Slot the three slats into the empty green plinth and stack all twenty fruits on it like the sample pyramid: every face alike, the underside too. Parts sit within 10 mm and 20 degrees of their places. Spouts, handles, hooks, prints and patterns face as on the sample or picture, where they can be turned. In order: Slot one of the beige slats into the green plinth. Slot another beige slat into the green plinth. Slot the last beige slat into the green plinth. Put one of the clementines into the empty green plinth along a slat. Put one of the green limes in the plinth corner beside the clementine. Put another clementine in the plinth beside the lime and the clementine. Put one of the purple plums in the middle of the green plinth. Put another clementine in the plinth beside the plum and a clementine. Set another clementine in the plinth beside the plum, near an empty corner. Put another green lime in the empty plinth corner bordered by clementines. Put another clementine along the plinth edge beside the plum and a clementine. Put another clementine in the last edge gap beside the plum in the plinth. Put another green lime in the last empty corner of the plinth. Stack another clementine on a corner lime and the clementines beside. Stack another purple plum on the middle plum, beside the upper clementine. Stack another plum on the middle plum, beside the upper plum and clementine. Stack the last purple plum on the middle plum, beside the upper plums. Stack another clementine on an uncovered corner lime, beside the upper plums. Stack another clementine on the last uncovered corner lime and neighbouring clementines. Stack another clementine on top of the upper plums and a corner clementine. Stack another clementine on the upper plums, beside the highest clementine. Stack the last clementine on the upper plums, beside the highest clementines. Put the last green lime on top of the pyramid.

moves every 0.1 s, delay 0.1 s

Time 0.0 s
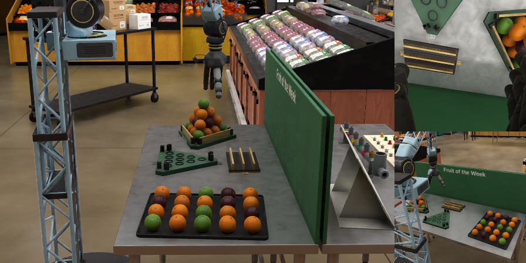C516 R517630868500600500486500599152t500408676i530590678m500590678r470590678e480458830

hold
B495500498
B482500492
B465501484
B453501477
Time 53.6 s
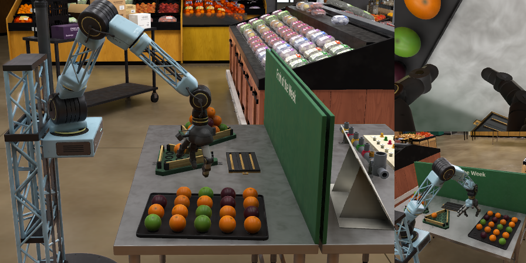C516 R500683753499600503455497589067t500454676i530624657m500544678r470625657e409543759

R511501453
R510501460498501499500
R508502467
R506503476e501511487
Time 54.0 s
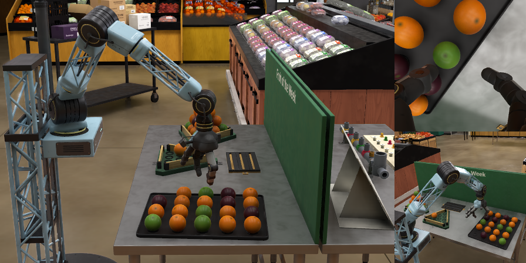C516 R504684736500600501456499590067t500453676i530624657m500544678r470625657e410548753

R503505486e501509490
R501506494e502505495
R501504499
hold
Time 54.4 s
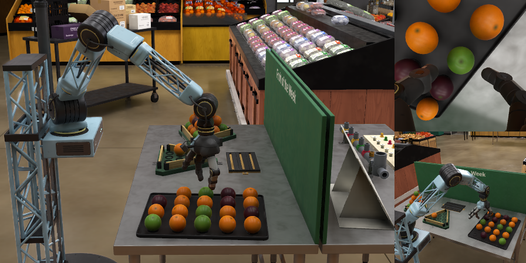C516 R504686732500600500456500590067t500453676i530624657m500544678r470625657e411551750

hold
hold
hold
R499512501t500504500m500496500
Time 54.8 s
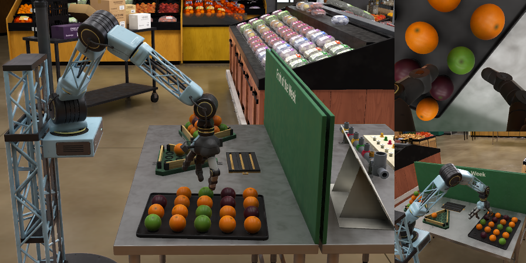C516 R504686732500600500456500590067t500453676i530624657m500544678r470625657e411551750

R499524501t500505500m500495500
R499529501t500505500m500495500
R500524500t500505500m500495500
R499515500t500505500m500495500
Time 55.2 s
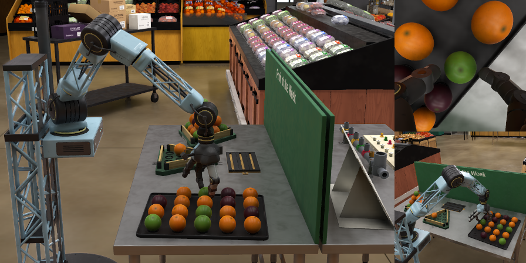C516 R504695732500600500456500590058t500458676i530624657m500539678r470625657e414555748

R500508500t500505500m500495500
R500502500t500506500m500499500
R500501500t500502499i500500501m500496499
Rt500504499i500496504m500491498r500497503
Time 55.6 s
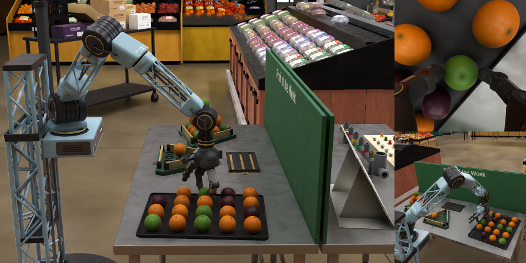C516 R504697732500600500456500590053t500462676i530624657m500537678r470625657e415556748

Rt500505499i500493506m500489498r500492507
Rt500506499i500493506r500491507
R500500500i500492506r500491507
R500496500i500492506r500492506
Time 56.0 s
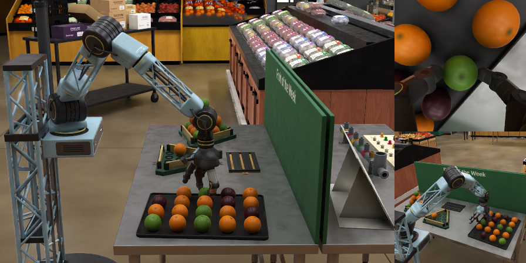C516 R504697732500600500456500590051t500461676i530617663m500536678r470616665e415556748

R500491501i500492506r500492505
R499481505i500492505r500492505
R497475511i500492505r500492505
R492473525i500492505r500492505
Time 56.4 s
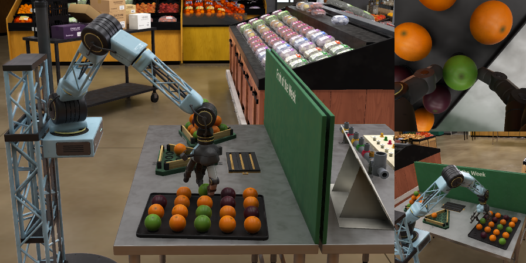C516 R504691734500600500456500590051t500461676i530607670m500536678r470606671e412552750

R487478538501501501500i500492505r500492504
R483484550503503502500
R482490554504505502500
R482493555505506502500i500499500r500496502
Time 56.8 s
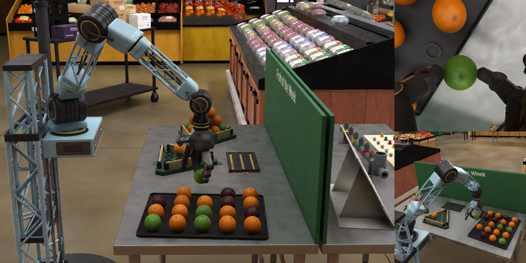C516 R498684752499600503460497591051t500461676i530600675m500536678r470598675e408543759

R482495556505506502500
R482495555506507503500
R481496555506507503500i500498501
R482496555506507502500
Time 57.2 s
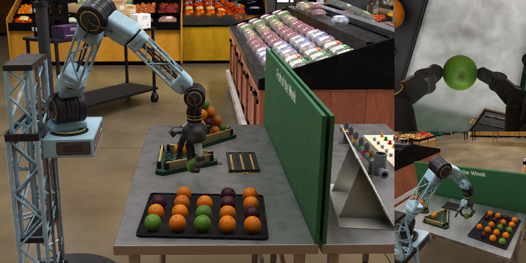C516 R491682775497599509469490594051t500461676i530599675m500536678r470595676e406537768

R482496556506506502500e493491513
R482496555506506502500
R482496555507507502500
R482495556507507501500
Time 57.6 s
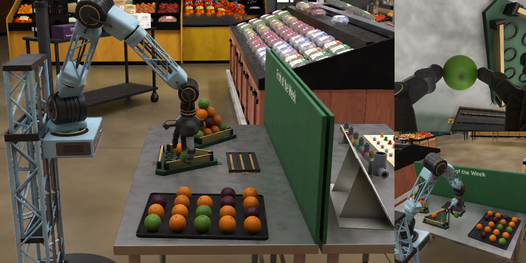C516 R484681797496598517478482596051t500461676i530597676m500536678r470595676e404533774

R482495555506507501500
R482496554506506501500
R482496555506506501500
R482496556507507501500
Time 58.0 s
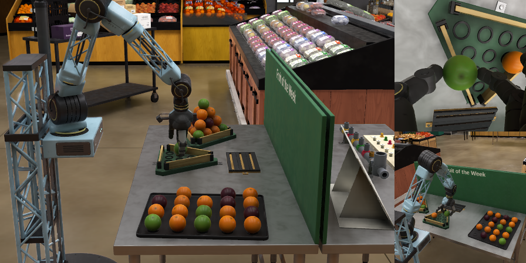C516 R477679820497597524487475596051t500461676i530597676m500536678r470595676e402529782

R481495556507507501500
R481496555506506501500
R482498554506505500500
R483503553505504500500
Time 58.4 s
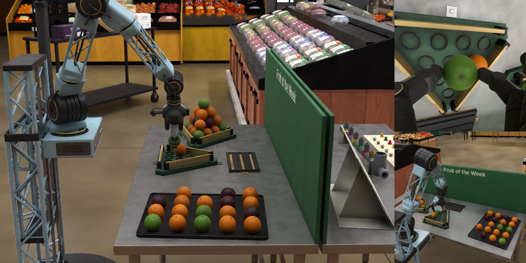C516 R471678839498595531495469595051t500461676i530597676m500536678r470595676e400526787

R485510548
R489520537502501500500
R493527525
R496528511
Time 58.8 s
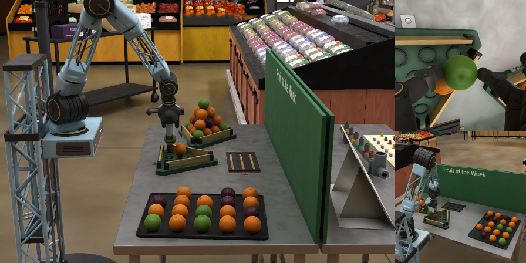C516 R465685858499594534498466594051t500461676i530597676m500536678r470595676e409528792

R499524503
R500516500500500500500
R500510500
R500504500
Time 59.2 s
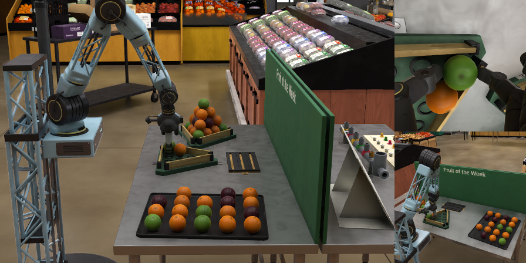C516 R465692859499594534498465594051t500461676i530597676m500536678r470595676e416532791

hold
hold
hold
hold
Rt500503499i500499500m500495499
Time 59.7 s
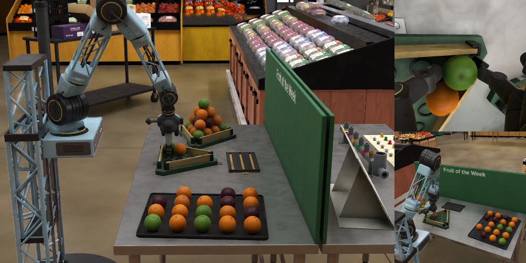C516 R465692859499594534498466594051t500461676i530596676m500536678r470595676e417532791

R500499500t500499500i500501500m500499500
Ri500501500m500501500
R500498500
R500495499t500499500i500499500m500501500
R500490497m500501500
R501483490t500495500i500501499m500505500r500502499
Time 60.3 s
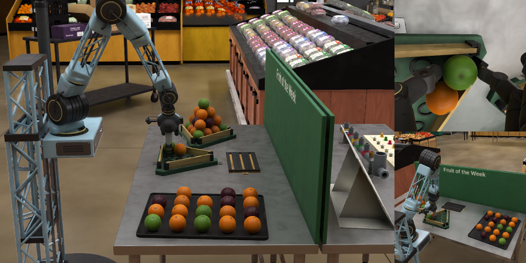C516 R465691859499594534498466594055t500459676i530597676m500537678r470595676e414531791

R502478481t500493500i500515492m500507500r500515491
R505481466499499500500t500494500i500517490r500517491
R508487453499498500500t500497500i500516490r500516490
R510493444497496500500r500516489
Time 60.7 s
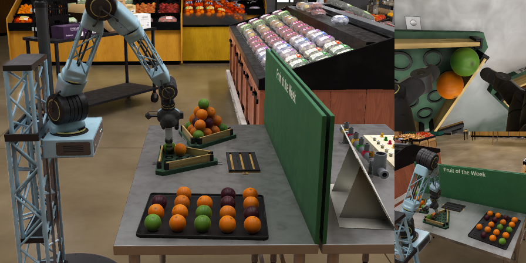C516 R466684849499594533497467594066t500454676i530611668m500543678r470610669e404528787

R510497441496495500500i500507494r500512491
R510499441494493500500i500505496r500510492
R511500441493493500500i500505496
R511500440493492499500i500506495
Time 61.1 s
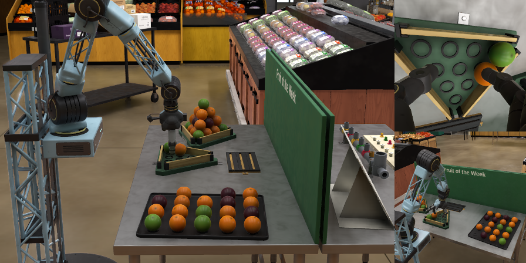C516 R470682825497596528489471595067t500454676i530615665m500544678r470623659e400528780

R511500441493492499500r500501499
R510501440493493499500i500505496
R511501440493493499500
R510501441493492499500i500505496
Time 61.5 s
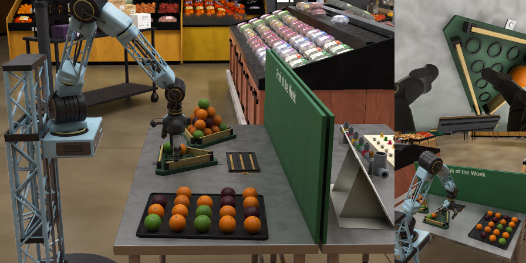C516 R473682801496598520479479596067t500454676i530621661m500544678r470624657e398530774

R511500441493492498500i500503497
R511500441493493498500
R511500441493493498500i500502498
R510501441493492498500i500504496
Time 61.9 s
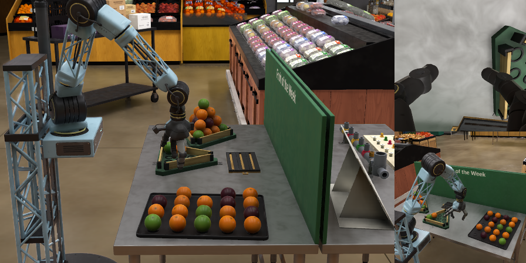C516 R477682777496599512469488594067t500454676i530622660m500544678r470624657e397533768

R510501441493492498500
R510501442493493497500
R510501445494494497500
R509501451496496498500
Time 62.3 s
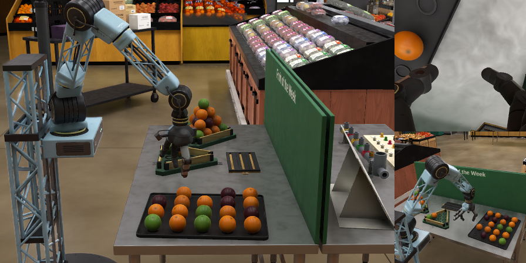C516 R481683753499600503459496591067t500454676i530622659m500544678r470624657e396537762

R508502458497498499500
R507503466
R505503474
R503505485
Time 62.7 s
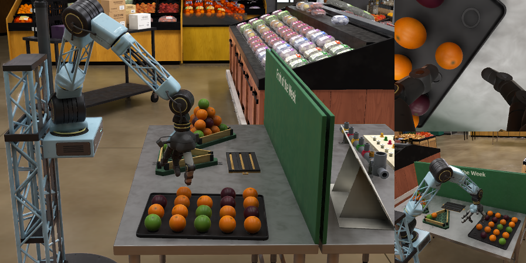C516 R483684737500600501456499590067t500454676i530622659m500544678r470624657e397541756

R501506493
hold
R500501501
hold
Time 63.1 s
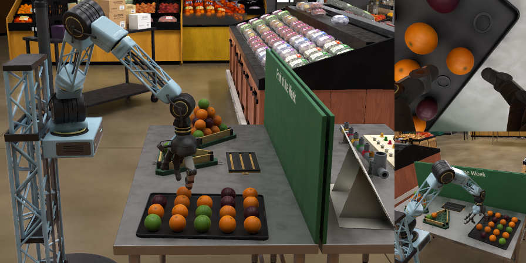C516 R484685734500600500456500590067t500454676i530622659m500544678r470624657e397542755

hold
hold
R500513500t500504500i500503497m500496500
R501525500t500505500m500495500
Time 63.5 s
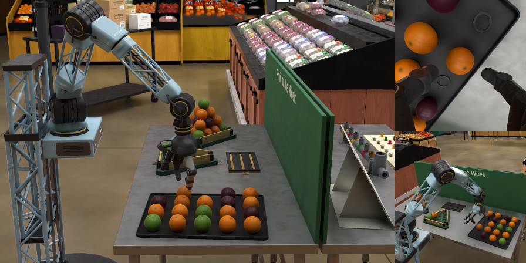C516 R484687734500600500456500590066t500454676i530622659m500544678r470625657e398542754

R501530500t500505500m500495500
R500523500t500505500i500503497m500495500
R499515500t500505500m500495500
R500508500t500505500m500495500
